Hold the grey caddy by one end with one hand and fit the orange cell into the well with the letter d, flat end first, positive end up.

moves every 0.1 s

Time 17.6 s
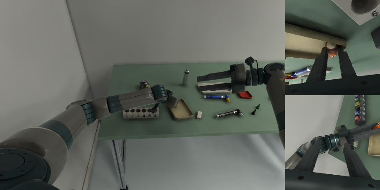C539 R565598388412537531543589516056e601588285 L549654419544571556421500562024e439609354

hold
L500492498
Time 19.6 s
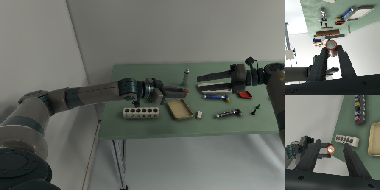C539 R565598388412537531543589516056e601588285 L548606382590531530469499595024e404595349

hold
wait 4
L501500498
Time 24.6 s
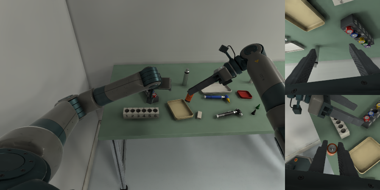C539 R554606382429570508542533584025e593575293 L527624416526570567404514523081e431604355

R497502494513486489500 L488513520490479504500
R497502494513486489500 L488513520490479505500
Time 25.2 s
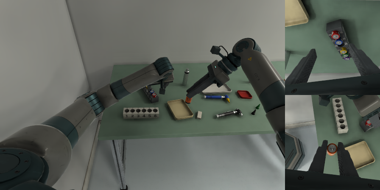C539 R553607380442581509524506597025e594577292 L521631427497582557402507484081e449603358

R499500497506493495500 L491510517492482504500
L492508513493485503500
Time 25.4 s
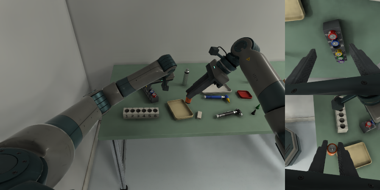C539 R553608380444582510519501598025e594578292 L520634430488585552404503472081e455601359

L495505508496490502500
L497501503498494501500
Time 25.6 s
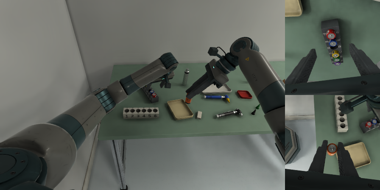C539 R552608380445583510518501598025e594578292 L518635432483586547406501465081e459600359

hold
hold
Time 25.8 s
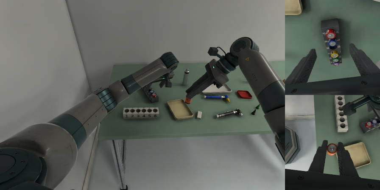C539 R552608380445583510518501598025e594578292 L518635433482587546407500463081e460599360

hold
R500498498 L499508501
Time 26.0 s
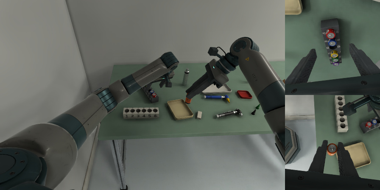C539 R552608380445583510518501598025e594578292 L518635433482587547407500463081e460599360

L498519503
L497534505
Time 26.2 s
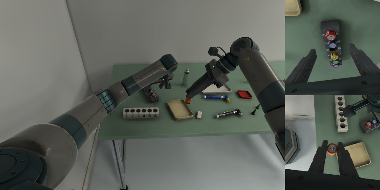C539 R552608380445583510518501598025e594578292 L518639434482587546407500463081e460600359

L497542505500500500488e501513494
L498542504
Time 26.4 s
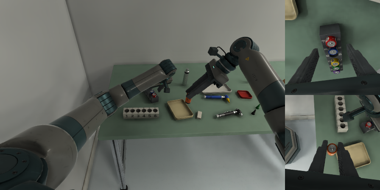C539 R552608380445583510518501598025e594578292 L517647435482587546407500463069e459603358

L498537503
L499526501
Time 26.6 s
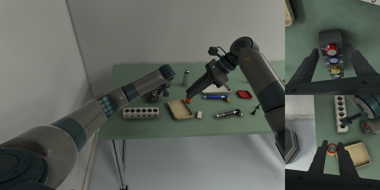C539 R552608380445583510518501598025e594578292 L517653436482587546407500463069e459605357

L499517500
L500509499
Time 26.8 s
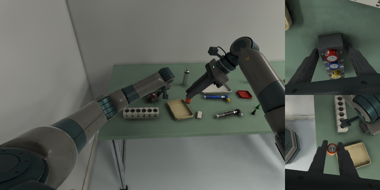C539 R552608380445583510518501598025e594578292 L517656436482587546407500463069e459606356

hold
hold
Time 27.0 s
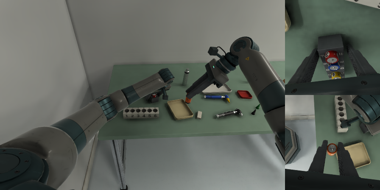C539 R552608380445583510518501598025e594578292 L517657436482587546407500463069e459607356

hold
L500498498500500500460
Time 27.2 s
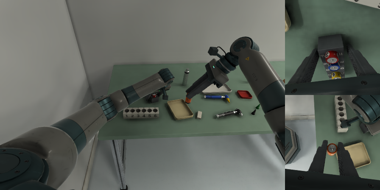C539 R552608380445583510518501598025e594578292 L517657436482587546407500463069e459607356

L500498498500500500460
L500498499500500500460
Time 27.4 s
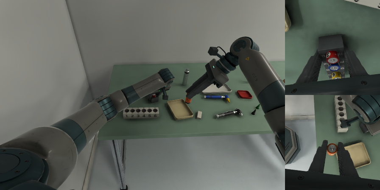C539 R552608380445583510518501598025e594578292 L517657436482587546407500463049e459607356

L500498499500500500490
L500498499500500500490
L500498498500500500490
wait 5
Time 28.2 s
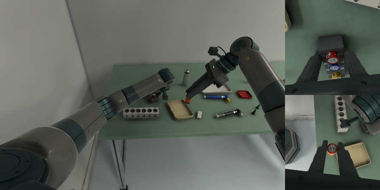C539 R552608380445583510518501598025e594578292 L517657436482587546407500463049e459607356

hold
L500497498
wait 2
L500486498
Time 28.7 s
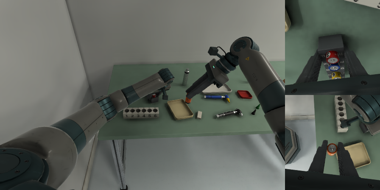C539 R552608380445583510518501598025e594578292 L517657436482587546407500463049e459607356

R500497498 L501474498
R499497499 L502456497501503500500
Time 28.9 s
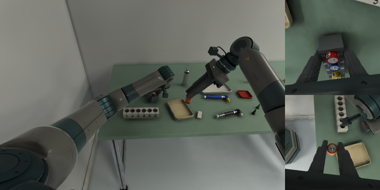C539 R552607380445583510518501598025e594577291 L517653435482587545407500463049e459606356

R498497500501500499500 L503447495502506501500
R497498500 L504452490502512501500
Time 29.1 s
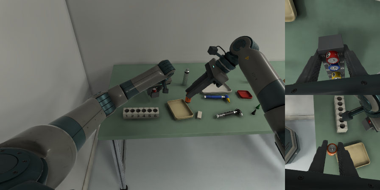C539 R552607380445583510518500598025e594577292 L517644435484587547406500467049e458603358

R496499501501501500500 L506465486501516501500e484490505
R496499502 L507480483501520501500e479496502
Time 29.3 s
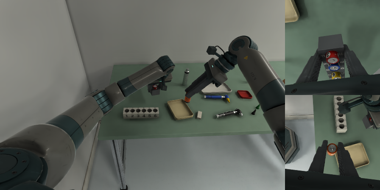C539 R551607381445583511519500598025e593577292 L519639433489587548403500477049e455601359

R495500503 L508489482501521501500e478499500
R495499503 L509494482501522500500
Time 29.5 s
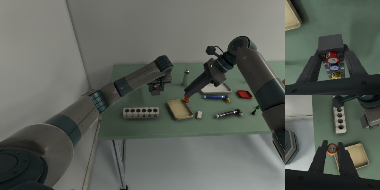C539 R551608382445583511519500598025e592576292 L520638430495587549400500490049e451601359

R495499503 L509496482501522500500
R495499503500501500500 L509497481501522500500
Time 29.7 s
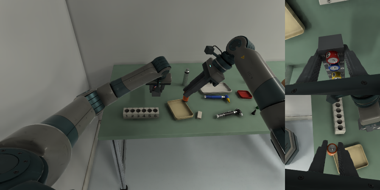C539 R550608383445583511519500598025e591576293 L522637427502587549400500504049e447601359

R495499503 L509497481501522500500
R494500504 L509498481501521500500
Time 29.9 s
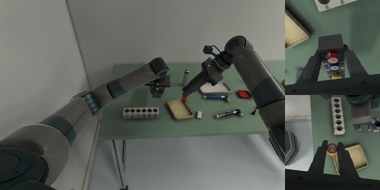C539 R549608384445583511520500598025e590575294 L523638424508587549401500517049e443602358

R493500504500501499500 L509497481501521500500
R493501505 L509498480501521500500
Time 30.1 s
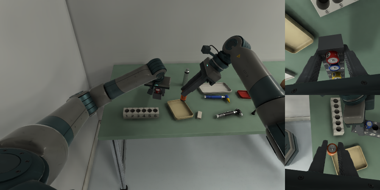C539 R548608385445583511520500598025e589574294 L525638421514587547404500529049e440602358

R493501505 L508498480501522500500
R494502504501501500500 L508497480501522499500
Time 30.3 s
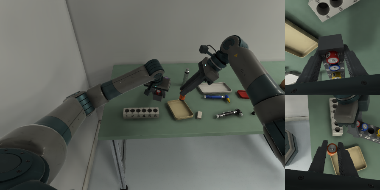C539 R546609387445583511520500598025e587573295 L526638418520587545409500542049e437602357

R494503503 L508497480501522499500
R496504502 L509497480501521499500
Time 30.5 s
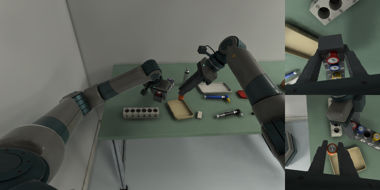C539 R546609387445583512521500598025e586573296 L527638414526587541416500554049e434602357

R497505501 L508498480501521499500
R498505500 L508498479501521499500e487496499
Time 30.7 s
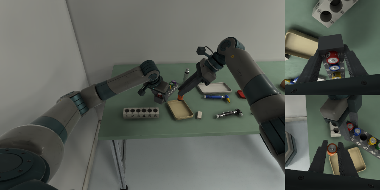C539 R545611388445583512521500598025e585572296 L529638411531587537423500564049e432602356

R498505499 L508497479501522499500
R499504498 L508497479501522499500
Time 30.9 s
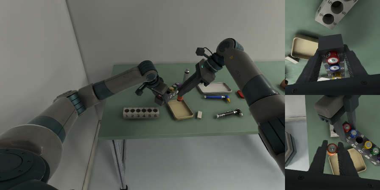C539 R545612389445583512521500598025e584573296 L530638408536587533432500574049e429601356

R499504498 L508497479501522499500
R500504497 L508498479501521499500
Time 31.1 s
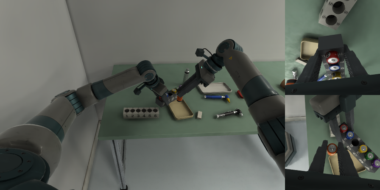C539 R545613389445583512521500598025e584573296 L532638404540587528443500582049e427600356

R500504497 L507498479501521499500
R500503497 L507497478501522499500
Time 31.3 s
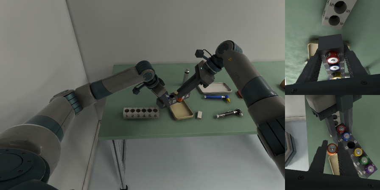C539 R545614389445583512521500598025e584574296 L533638401543587522454500589049e426599356

R500502497 L507497478501522499500
R500501497 L507497478501522499500
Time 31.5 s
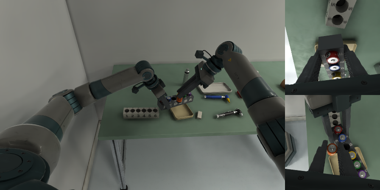C539 R545614389445583512521500598025e584574296 L534638397546587517466500594049e426599356

R500500497 L507498479501521499500
R500500497 L507498479500521499500
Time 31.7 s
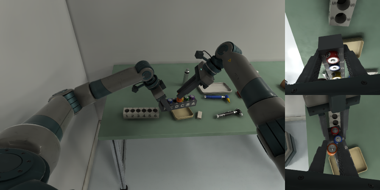C539 R545614389446583512521500598025e584574296 L535639394548587511479500598049e425599356

R500500497 L506497480500520499500
R500500497 L505497482500518499500
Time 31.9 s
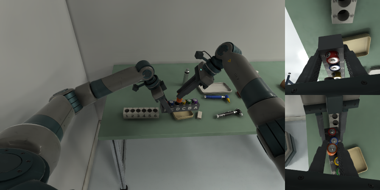C539 R545615389446583512521500598025e584575296 L536638391549587504491500600049e426598357

R501500497 L504497485501514499500
R500500497
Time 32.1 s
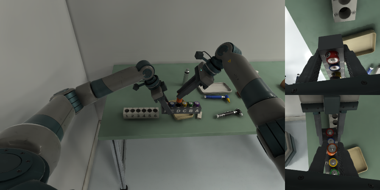C539 R545615389445583512521500598025e584575296 L536639389549587500499500600049e427598357

R500501497 L502497494500503498500
L501497497500501498500
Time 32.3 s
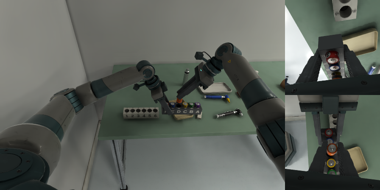C539 R545616389445583512521500598025e584575296 L537639388549587500500500600049e427598357

R500500498
L500497499500500498500
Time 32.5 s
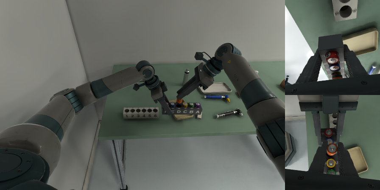C539 R545616389445583512521500598025e584575296 L537639388549587500501500600049e427598357

R500499497
hold
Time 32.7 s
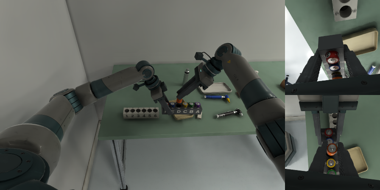C539 R545616389446583512521500598025e584575296 L537639388550587500501500600049e426598357

hold
hold
hold
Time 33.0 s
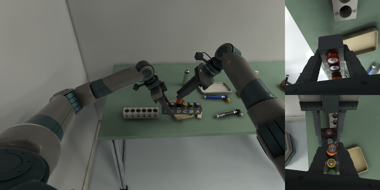C539 R545616389446583512521500598025e584575296 L537639388550587500501500600049e426598357

R500501497499500501500
R501503497
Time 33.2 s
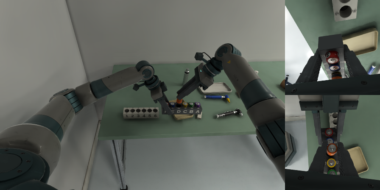C539 R545616389445583511521501598025e584575296 L537639388550587500501500600049e426598357

R501504496
R501504496
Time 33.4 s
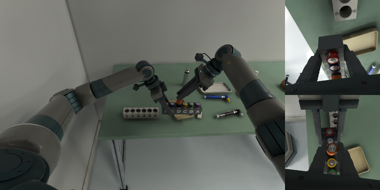C539 R545617388445583511521501598025e584575296 L537639388550587500501500600049e426598357

R501505496
R500505497
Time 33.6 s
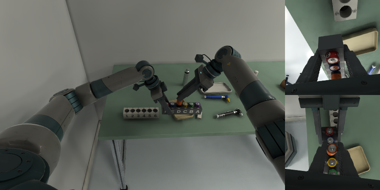C539 R545618388445583511521501598025e584576296 L537639388550587500501500600049e426598357

R500505497
R499505497
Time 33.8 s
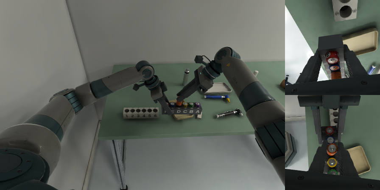C539 R545620388445583511521501598025e584576296 L537639388550587500501500600049e426598357

R500505497
R500505497
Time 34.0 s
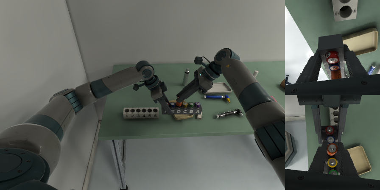C539 R545621388445583511521501598025e584577296 L537639388550587500501500600049e426598357

R500505497
R500505497
